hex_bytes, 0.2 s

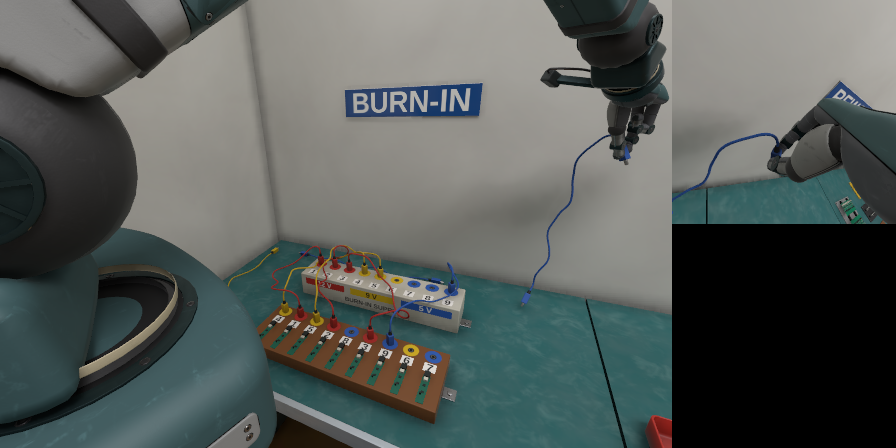R 483 130 566, 20 96 22, 89 -27 38, 0, tips 15 36 124, 16 59 126, 6 45 63. Base. Camera 508, -2 39 92, 100 6 0

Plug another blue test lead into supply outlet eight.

8ED6268D67E38C0884FFF800800800800800800800800800800800800
